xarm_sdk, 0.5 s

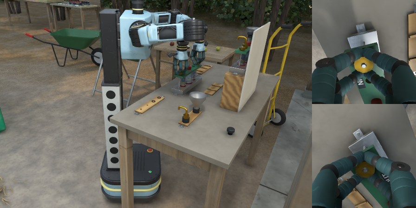R 307 -65 976, 1 0 -100, -41 91 -1, 0, tips 19 -5 130, 19 6 130, -19 12 130, -19 -7 130. L 442 135 976, 0 0 -100, 66 -75 0, 0, tips 19 5 129, 19 -8 130, -19 -6 130, -19 6 130. Base. Camera 118 -1476 1481, 3 89 -46, 100 -2 3
right.set_servo_cartesian([306.8, -65.5, 975.9, -179.7, 0.2, -156.0])
right.set_gripper_position(0)
right.move_thumb(18.9, -4.9, 130.4)
right.move_index(18.6, 6.2, 130.4)
right.move_middle(-18.6, 12.0, 130.5)
right.move_ring(-18.6, -7.4, 130.4)
left.set_servo_cartesian([441.5, 134.8, 975.6, -180.0, 0.2, 41.3])
left.set_gripper_position(0)
left.move_thumb(19.2, 5.2, 128.9)
left.move_index(18.6, -7.8, 130.1)
left.move_middle(-18.6, -6.0, 130.0)
left.move_ring(-18.6, 6.1, 130.1)
base.move(0.0, 0.0, 0.0)

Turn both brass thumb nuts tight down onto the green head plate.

right.set_servo_cartesian([309.0, -63.4, 976.5, -180.4, -0.1, -226.1])
right.move_thumb(18.5, 4.7, 125.7)
right.move_index(18.6, -8.2, 123.2)
right.move_middle(-18.6, -3.2, 123.4)
right.move_ring(-18.6, 7.1, 123.0)
left.set_servo_cartesian([442.5, 135.7, 976.1, -180.1, 0.1, -28.9])
left.move_thumb(18.6, -1.1, 125.9)
left.move_index(18.6, 6.1, 123.3)
left.move_middle(-18.6, 7.0, 123.7)
left.move_ring(-18.6, -7.3, 123.5)
base.move(0.1, 0.2, 0.0)
